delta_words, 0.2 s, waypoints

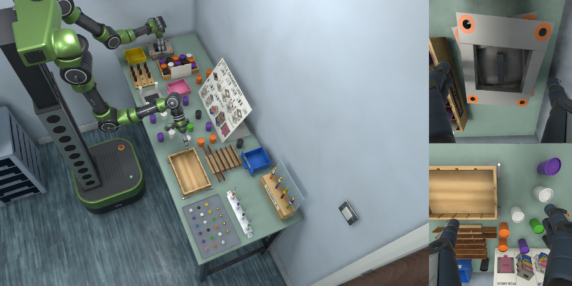R -80 1490 971, 0 100 0, -48 0 88, 126, tips 0 -75 146, 12 74 147, -12 74 147. L -272 1595 1795, 0 100 0, -26 0 97, 126, tips 0 82 142, 12 -81 143, -12 -81 142. Base. Camera 1669, 6 84 53, 100 -7 0

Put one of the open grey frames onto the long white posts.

R right 0i500500500m500500500 L down 21 near 1 tipaway 0t500495503i500503502m500503502 B500500500
